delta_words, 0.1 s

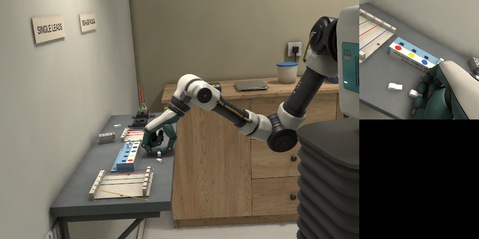R -89 415 1072, -3 97 -22, -100 -3 0, 0, tips 17 36 105, 19 56 108, 6 44 66, -10 41 58, -21 39 53. Base. Camera 1267, -2 28 96, 100 7 0

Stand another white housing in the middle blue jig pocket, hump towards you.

R left 11 up 16 near 3 tipaway 6 ccw 12 tipleft 6t501502500i500497499m500501500r499501499l500501499 B500500500
